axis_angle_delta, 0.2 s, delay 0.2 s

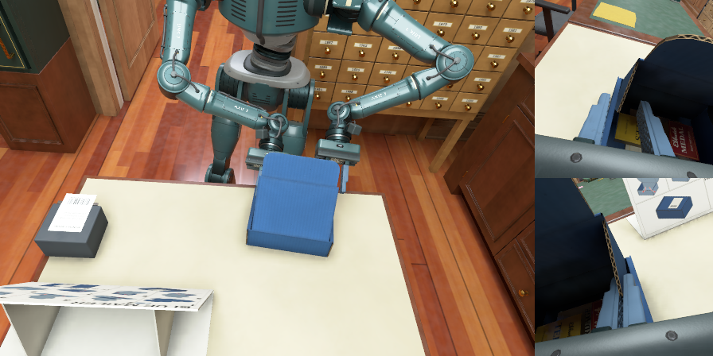R 484 89 106, 94 0 -35, -2 -100 -6, 2. L 443 275 141, 90 8 -43, 12 -99 5, 33. Base. Camera 1065 164 809, -67 -7 -74, -19 98 8

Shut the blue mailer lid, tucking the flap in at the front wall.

right position: 0.0 0.0 -0.1; rotation: -0.88 0.13 -0.45 0.4; gripper: 0.0
left position: -0.3 2.2 3.9; rotation: 0.25 0.93 -0.28 12.9
base: 0.0 0.0 0.0
